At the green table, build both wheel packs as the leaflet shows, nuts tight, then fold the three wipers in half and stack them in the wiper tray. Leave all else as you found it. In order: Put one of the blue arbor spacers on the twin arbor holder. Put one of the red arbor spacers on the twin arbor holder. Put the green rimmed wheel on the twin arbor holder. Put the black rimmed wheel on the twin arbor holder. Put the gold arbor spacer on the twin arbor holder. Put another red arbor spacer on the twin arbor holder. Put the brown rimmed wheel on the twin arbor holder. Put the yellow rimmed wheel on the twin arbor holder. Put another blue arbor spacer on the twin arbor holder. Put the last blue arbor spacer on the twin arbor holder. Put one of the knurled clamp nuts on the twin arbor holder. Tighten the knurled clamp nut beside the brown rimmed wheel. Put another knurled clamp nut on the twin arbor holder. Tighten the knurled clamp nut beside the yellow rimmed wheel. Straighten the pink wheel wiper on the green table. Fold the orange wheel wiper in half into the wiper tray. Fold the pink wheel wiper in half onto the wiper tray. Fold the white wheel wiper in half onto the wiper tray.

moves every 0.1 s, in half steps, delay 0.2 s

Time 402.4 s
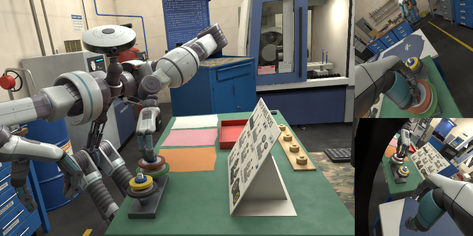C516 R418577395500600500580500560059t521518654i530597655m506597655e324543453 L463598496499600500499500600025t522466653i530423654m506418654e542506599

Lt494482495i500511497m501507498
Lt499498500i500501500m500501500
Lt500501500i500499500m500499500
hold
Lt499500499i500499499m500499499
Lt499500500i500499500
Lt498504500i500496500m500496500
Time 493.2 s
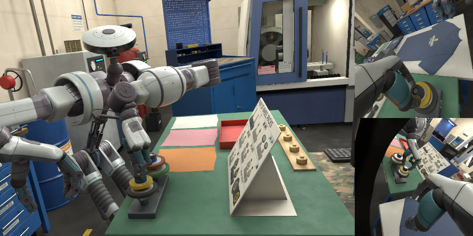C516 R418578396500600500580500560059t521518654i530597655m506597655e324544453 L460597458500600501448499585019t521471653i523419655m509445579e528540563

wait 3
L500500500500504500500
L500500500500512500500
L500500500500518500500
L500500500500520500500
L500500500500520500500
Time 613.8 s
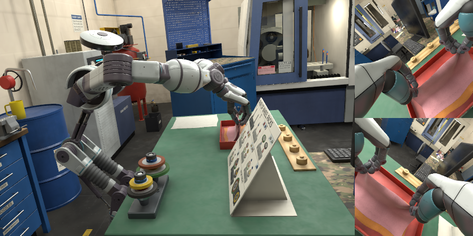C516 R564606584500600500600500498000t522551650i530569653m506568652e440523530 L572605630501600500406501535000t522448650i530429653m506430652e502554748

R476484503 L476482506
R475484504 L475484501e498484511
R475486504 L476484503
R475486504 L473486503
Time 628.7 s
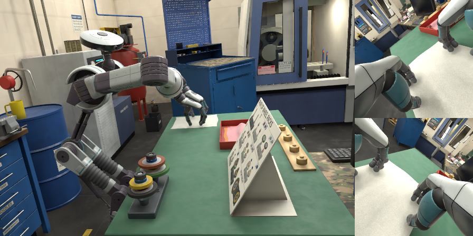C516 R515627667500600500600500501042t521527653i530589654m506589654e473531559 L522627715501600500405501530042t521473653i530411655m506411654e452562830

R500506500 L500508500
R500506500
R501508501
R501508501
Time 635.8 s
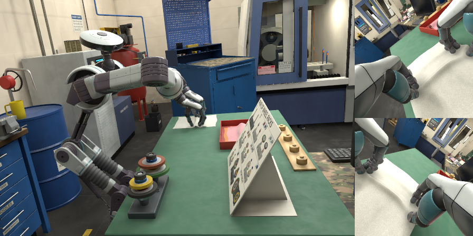C516 R516628667501600501600499501026t521534653i530580654m506580654e473532559 L522628715501600500405501530000t521453654i530433655m506432654e452563830

Lt500497499m500506499
Rt500502500 Lt501491497i499507498m500504498
Lt501483494i499511496m500506497
Lt502477492i499514494m501507496
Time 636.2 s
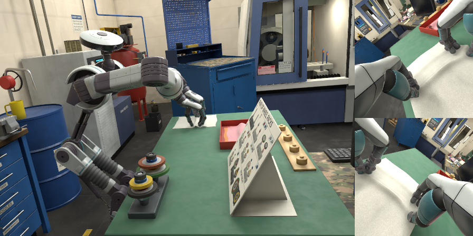C516 R516628667501600501600499501026t521534653i530580654m506580654e473532559 L522627715501600500405501530000t521452654i530437655m506434656e452563830

hold
hold
Li498513495
Rt500502500i500500501
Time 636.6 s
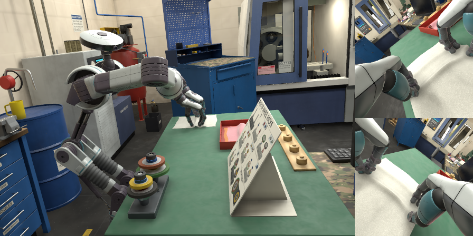C516 R516628667500600501600500502025t521535653i530580654m506580654e473532559 L522628715501600500405501530000t521450654i531439654m506434655e452563830

hold
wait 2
R503496500499500501500i500501500m500501501
R503488500
R503482500t500500499m500501500
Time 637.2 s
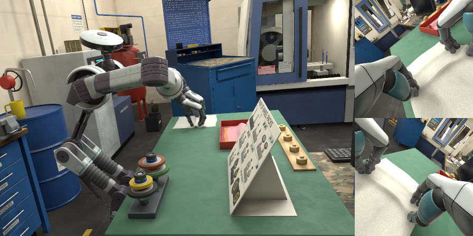C516 R515628667500600501600500501025t521535654i530580655m506580654e473532559 L522628715501600500405501530000t521450654i530438655m506434655e452563830

R500480500t500499500
R490484502t500495500i500504500m500504500
R482490502t500492500i500507500m500507500
R485496502
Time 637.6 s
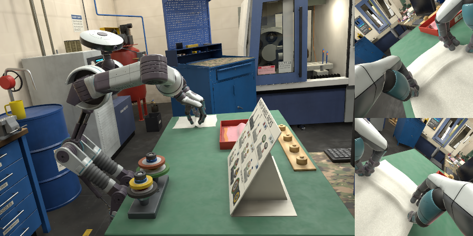C516 R516625667500600500600500501026t521536653i530581655m506582654e473530559 L522628715501600500405501530000t521450654i530438655m506434655e452563830

hold
hold
R503500500
hold
hold
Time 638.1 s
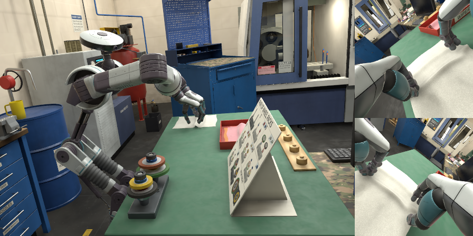C516 R513624667500600500600500501040t521528653i530588655m506588654e472529559 L522628715501600500405501530000t521450654i530438655m506434655e452563830

hold
R500504500
R499510501
R499516501
R500520500
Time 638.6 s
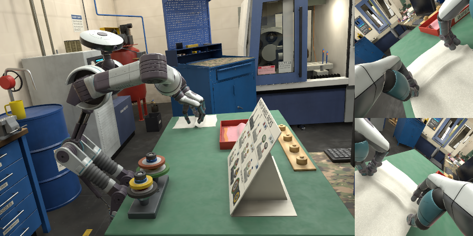C516 R513624667500600500600500501040t521528653i530588655m506588654e472529559 L522628715501600500405501530000t521450654i530438655m506434655e452563830

R500518500
R500512500
R501508499
R501506499
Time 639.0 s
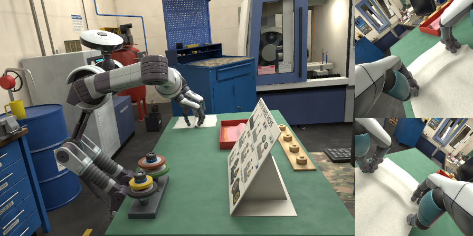C516 R513628667500600500600500502040t521528653i530588655m506588654e473531560 L522628715501600500405501530000t521450654i530438655m506434655e452563830

R501506501
R501508501
R500508500
hold
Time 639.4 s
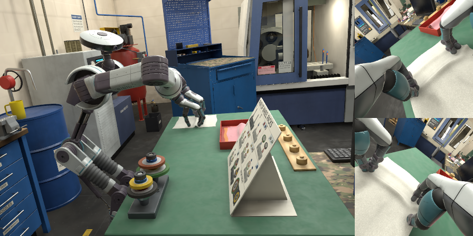C516 R513628667500600500600500501040t521528653i530588655m506588654e474531560 L522628715501600500405501530000t521450654i530438655m506434655e452563830

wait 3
Rt501499501
Rm501500501
hold
Ri501501499
Rt501499500m500501500
Ri500501500
R500506500t501501500m500499500
Rt501507499i499497500m500497500
Rt501513498i500493499m500495499
Rt502519496i500490498m500493498
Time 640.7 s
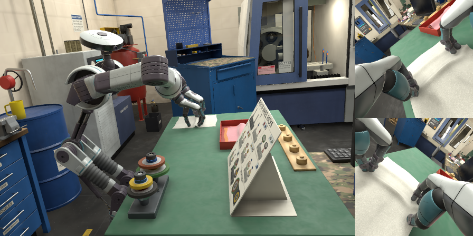C516 R513628667500600500600500502040t521528653i530589654m506588655e474531560 L522628715501600500405501530000t521450654i530438655m506434655e452563830

R500508500t501516496i500491498m500493498
R500506500i500494499m500494499
Rm500495500
R500506500t499485504i500506502m500501502
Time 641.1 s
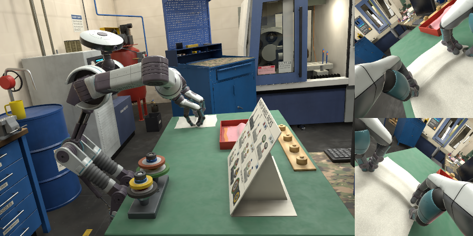C516 R513629667500600500600500502013t523547649i530578652m506583653e474531560 L522628715501600500405501530000t521450654i530438655m506434655e452563830

R500506500500502503500t499487504i500504502m500503501
Rt499495502i500502501m500500501
R499508499t500507499i500496499m500498500
Rt501511497i500494498m500496499
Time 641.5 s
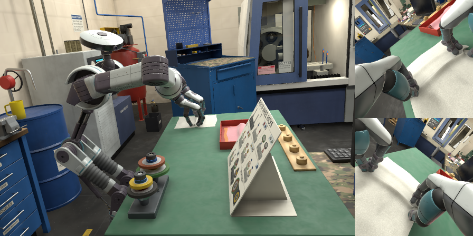C516 R513629667500600500600500501022t522539652i530580654m506583654e474531560 L522628715501600500405501530000t521450654i530438655m506434655e452563830

Rt501513497i500492498m500495499
Rm500495499
R497506500i500496499m500495499
Rt500503499i500497500m500494499
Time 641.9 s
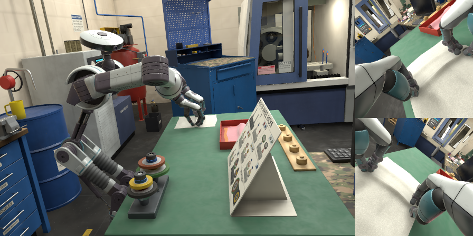C516 R513629667500600500600500501006t523551649i530573652m506582653e474531560 L522628715501600500405501530000t521450654i530438655m506434655e452563830

Rt500504499i500497500m500494499
R499506499
R499508499t501505499i500496499m500495500
Rm500495499
Rt500506498i500495498m500495499
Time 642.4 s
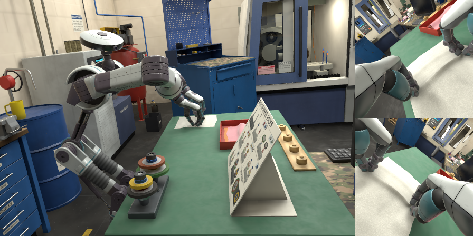C516 R513629667500600500600500501002t523552650i530572653m506578653e474531560 L522628715501600500405501530000t521450654i530438655m506434655e452563830

Rm500495499
R499506499
hold
R499508499m500495499
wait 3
L500504500
L500502500
L500500500
L500498500
L500494500
L500490500
L501488501
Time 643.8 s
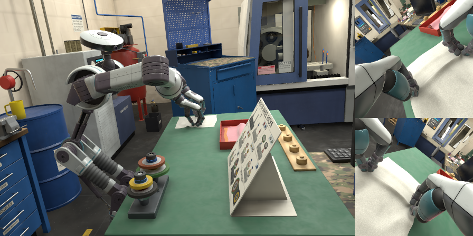C516 R513629667500600500600500501001t523552650i530572653m506576653e474531560 L522627715501600500405501530000t521450654i530438655m506434655e452563830

L501488501
L500490500
L501490499
L501494499
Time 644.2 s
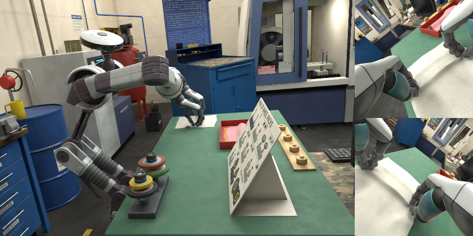C516 R513629667500600500600500501001t523552650i530572653m506576653e474531560 L522625715501600500405501530000t520450654i530438655m506435655e452562831

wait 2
L500500500
hold
R496506499
R496504499
R497502497
R499500499i499494499
R499498499t500506498
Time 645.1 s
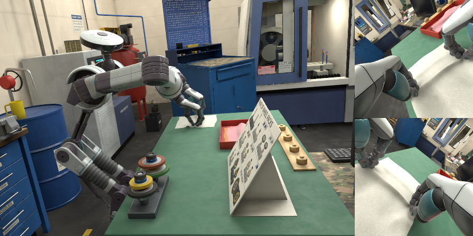C516 R513629667500600500600500501001t523552650i530572653m506576653e474531560 L522624715501600500405501530000t520450654i530438655m506435655e452561830

R500494500
R500492500t501508498i500493498m500497500
R500490500m500497499
R500490500t501509497m500496499
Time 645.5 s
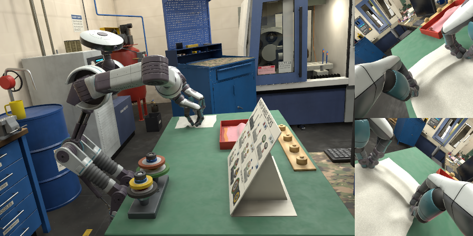C516 R513628667499600500600501501000t522552650i529571653m506574653e474531560 L522624715501600500405501530000t520450654i530438655m506435655e452561830

R500488500i500492497
R500486500t501509497 L500496500
R500484500i500491497 L500492500
R500482500 L500486500
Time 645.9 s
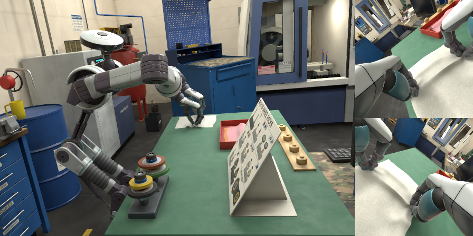C516 R513626667499600500600501501000t522552651i530572654m506573653e473529560 L522624715501600500405501530000t520450654i530438655m506435655e452561830

R500480500 L500482500
R500476500m501496499 L500478500
R500476500 L500476500
R500476500 L500474500
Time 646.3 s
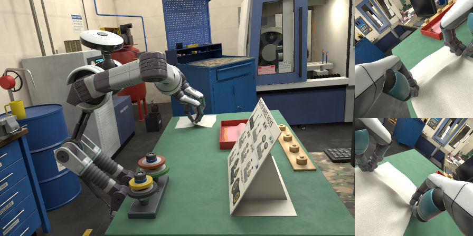C516 R513622667499600500600501501000t523552651i530572654m506573653e472527559 L522621715501600500405501530000t520450654i530438655m506435655e452560831

R500478500t500510496m500496498 L500476500
R500478500 L500478500
R500482500e496494496 L500482500e501488499
R500488500e497500497 L500488500e500488500
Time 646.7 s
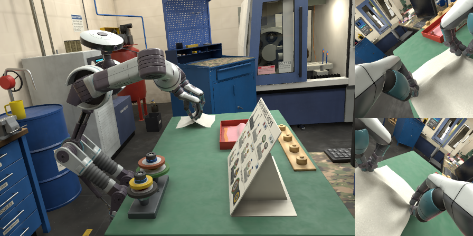C516 R513617667499600500600501501000t523552651i530572654m506573654e471523559 L522616715501600500405501530000t520450654i530438655m506434655e452559831

hold
hold
hold
hold
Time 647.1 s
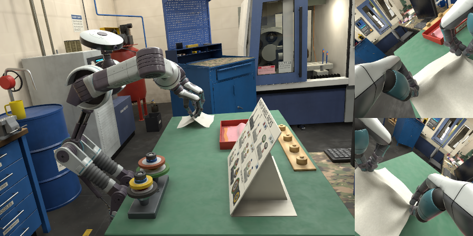C516 R513615667499600500600501501000t523552651i530572654m506572654e470522558 L522613715501600500405501530000t520450654i530438655m506434655e452557831

hold
R499494499 L501494499
R500486497 L500486497
R501476496 L500476497
R501470496500498500500 L501470496
R501462493 L501462493
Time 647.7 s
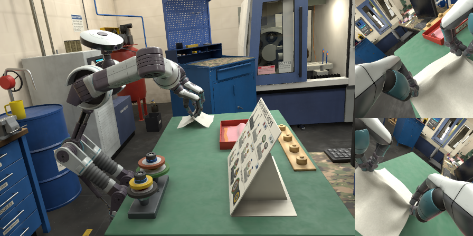C516 R513613667499600500600501501000t523552651i530572654m506572654e470522558 L522612714501600500405501530000t520450654i530438655m506434655e452556831

R501458493 L501458493
R501454493 L501454493
R501454493e484480491 L501454493e511476494
R501454493e482482490 L501454493
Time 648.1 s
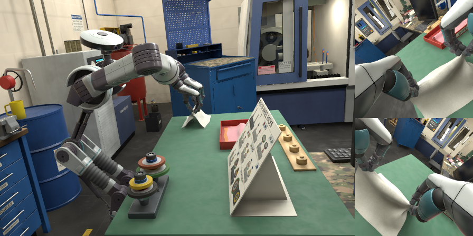C516 R513606666499600500600501502000t523552651i530572654m506572654e467517556 L522605713501600500405501530000t520450654i530438655m506434655e453554830

R502456491e482482490 L501456493500498500500
R504458490e481480488 L501458490
R502460486e479482487 L501462487
R500468482e478486483 L500466482
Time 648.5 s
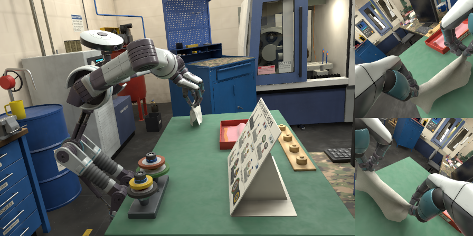C516 R513597664499600500600501502000t523552651i530572654m506572654e463513554 L522595712501600500405501530000t521450654i530438655m506434655e455550829

R501472477e476492479 L501472477
R501480472e474498475 L500478470
R501484466e473504470 L501484466
R501488460 L502490462
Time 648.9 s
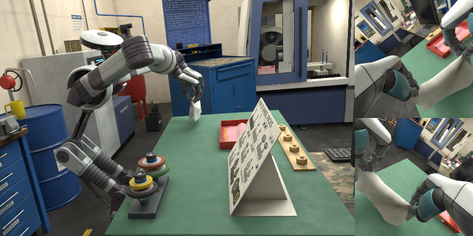C516 R514589661499600500600501502000t523552651i530572654m506572654e459510550 L522588708501600500404501529000t520450654i530438655m506434655e459547826

R502494456 L502494459
R503496454 L500496457
R503498454 L500498455
R500498455 L500498455
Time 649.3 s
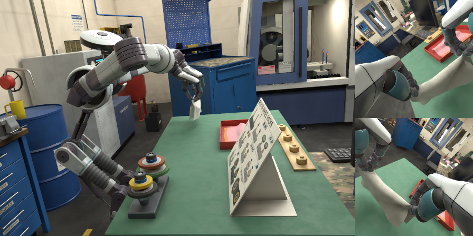C516 R514587653499600500600501502000t523552651i530572654m506572654e452511544 L522585701501600500404501529000t521450654i530438655m506434655e465545820

R500496455499498499500 L500498455e532488464
R502496453 L500496455
R502496453e464520468 L500496455
R502498453 L502496453
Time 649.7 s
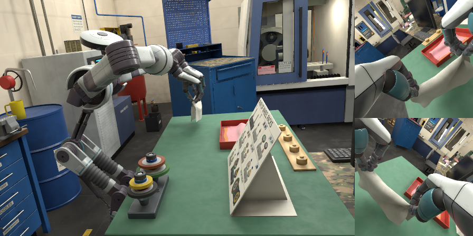C516 R514586643499600500600501502000t523552651i530572654m506572654e445513537 L523585691501600500404501529000t521450654i530438655m506434655e472544813

R502498453 L502498453
R503496454 L500496455
R500498455 L500498455
R500498455 L500496455e526488459
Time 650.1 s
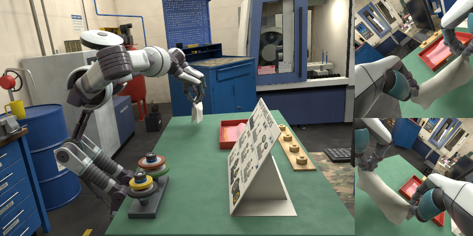C516 R515586634500600500600500503000t523552651i530572654m506572654e437516530 L523584682501600500404501529000t521450654i530438655m506434655e479543804

R500496455 L500498455
R502496453 L502496456
R502496453e465522477 L502498456
R503498454e466524478 L500498455
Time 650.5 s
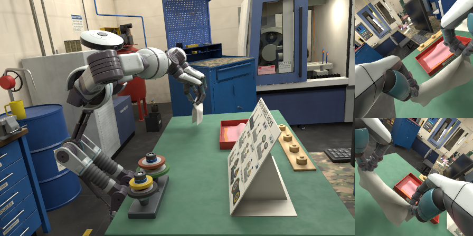C516 R515585624500600500600500503000t523552651i530572654m506572654e429519524 L523584672501600500404501529000t521450654i530438655m506434655e485541796

R502498456 L500498455
R500498455 L500498455
R500496455 L500494455499498499500
R502498453 L500496455
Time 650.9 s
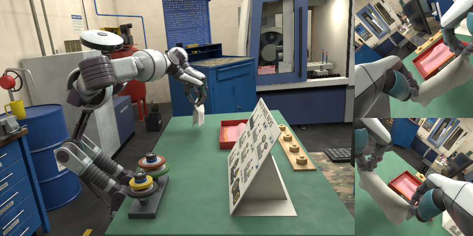C516 R515585615499600500600501503000t523552651i530572654m506572654e422523520 L523583663501600500404500529000t521450654i530438655m506434655e490540787

R502496453 L500498455e517492454
R502496453 L503498454e516490455
R502496453 L503496454e514490457
R500498455 L500498455
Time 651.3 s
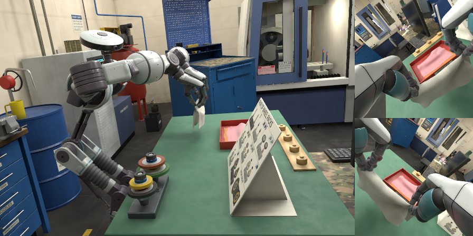C516 R516584605499600500600501503000t523552651i530572654m506572654e414527516 L523582653501600500404501528000t521450654i530438655m506434655e494540777

R502496456e472522489 L500496455
R502498459 L499500459
R501498463 L501498466
R500498473 L501496474
